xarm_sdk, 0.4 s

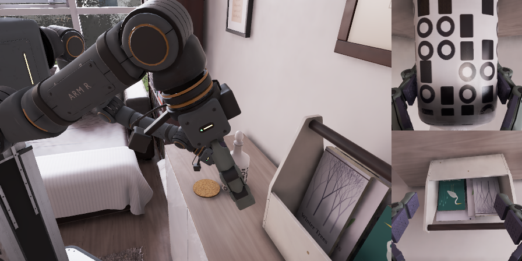R 726 -25 395, 35 26 -90, -60 80 0, 106. L 601 420 76, 86 22 -46, -25 97 0, 87. Camera 822 -333 643, -41 78 -47, 88 47 1
right.set_servo_cartesian([726.4, -25.5, 395.3, -179.9, 26.0, -142.9])
right.set_gripper_position(848)
left.set_servo_cartesian([601.1, 420.1, 75.8, -180.0, 62.5, -165.3])
left.set_gripper_position(696)

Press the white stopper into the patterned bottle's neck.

right.set_servo_cartesian([716.6, 5.4, 346.1, -180.2, 40.3, -131.4])
right.set_gripper_position(713)
left.set_servo_cartesian([628.8, 336.5, 106.5, -180.3, 62.7, -169.9])
left.set_gripper_position(588)
